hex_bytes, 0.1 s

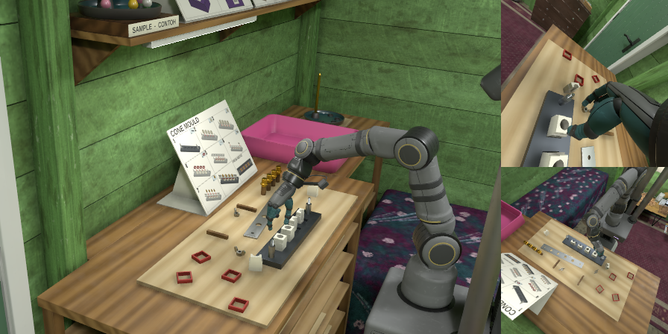R 117 745 1358, 0 100 1, -79 1 -61, 29, tips 13 11 105, 13 68 106, 5 37 62. Base. Camera 854, 2 39 92, 100 -5 0

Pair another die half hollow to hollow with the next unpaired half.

8808D78098147FC9A2A3C800800800800800800800800800800800800
